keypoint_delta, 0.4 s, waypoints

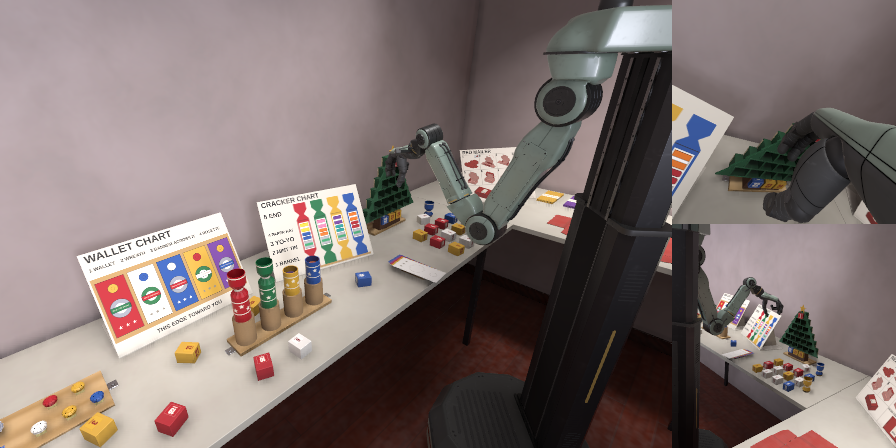R 224 416 1331, -12 97 23, -27 -26 93, 60, tips 19 16 148, 31 96 150, 8 96 150, -13 49 79. Base. Camera 727, -1 42 91, 100 2 0

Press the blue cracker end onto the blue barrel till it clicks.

R586535613499500487524505503t500499500i500500500m500500500r500500500 B500500500
